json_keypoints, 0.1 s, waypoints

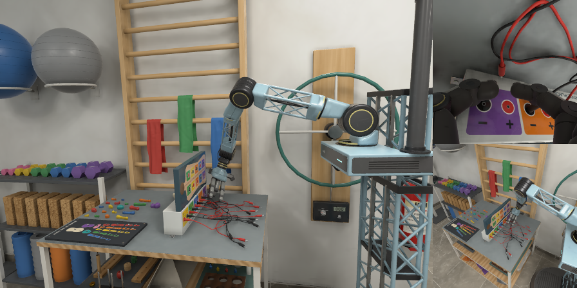R 743 -334 853, 37 21 -91, -28 95 10, 15, tips 0 -20 158, 30 125 157, 0 18 160, -30 125 157. Camera 542 1211 1394, 10 -98 -15, -99 -10 -4
{"arm": {"points": [698.0, -358.5, 961.1, 747.5, -350.4, 850.7, 737.6, -317.0, 854.3], "thumb": [0.0, -20.4, 158.3], "index": [30.3, 124.8, 156.7], "middle": [0.0, 17.9, 159.6], "ring": [-30.3, 124.9, 156.7]}}

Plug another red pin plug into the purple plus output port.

{"arm": {"points": [700.0, -357.6, 917.3, 750.5, -349.4, 807.4, 740.6, -316.1, 810.8], "thumb": [0.0, -20.3, 158.4], "index": [30.3, 125.6, 156.4], "middle": [0.0, 18.3, 159.6], "ring": [-30.3, 124.2, 157.5]}}
